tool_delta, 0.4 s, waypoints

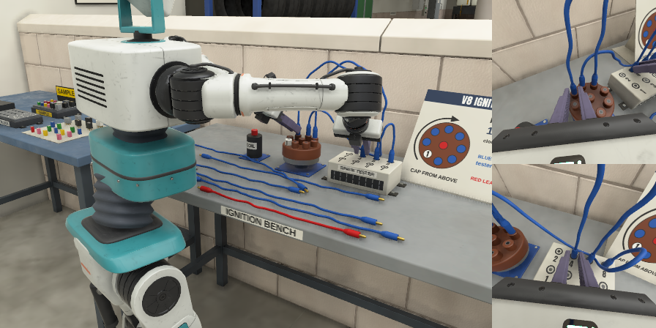R 356 423 1275, 31 67 68, 91 0 -42, 21. L 159 390 1410, 67 59 46, 57 0 -82, 21. Base. Camera 521, 0 34 94, 100 1 0

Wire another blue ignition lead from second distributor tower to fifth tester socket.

R499500462500500500500 L498494451500492503504 B500500500
